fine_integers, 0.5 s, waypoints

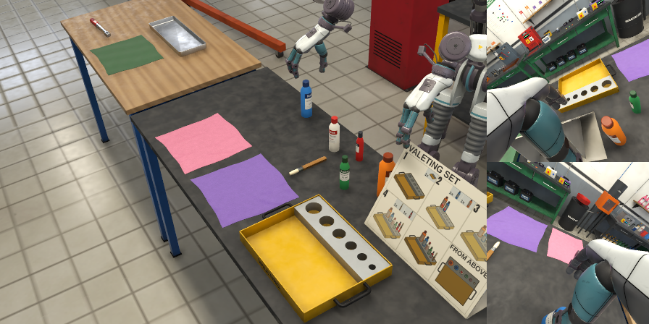R 566 -332 237, 1 -1 -100, 85 -52 2, 78, tips 22 8 153, 30 107 155, 6 106 154. L 697 207 292, 1 2 -100, -100 0 -1, 119, tips 22 14 152, 30 -130 154, 6 -130 154. Base. Camera 1909 892 1288, -49 -61 -63, -73 68 -9
56568,-33249,23737,27216,15305,91,7824,2164,787,15316,2978,10665,15487,585,10638,15446,69746,20665,29211,-22042,22031,124,11900,2151,1363,15191,2992,-12962,15359,582,-13014,15447,0,0,0

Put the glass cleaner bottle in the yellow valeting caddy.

53552,-37725,19764,28995,12018,-5,6978,2164,1298,15319,2975,10469,15438,587,10376,15449,69726,20641,29205,-22042,22028,125,11900,2151,1363,15191,2992,-12959,15360,582,-13010,15448,-5,-2,-1
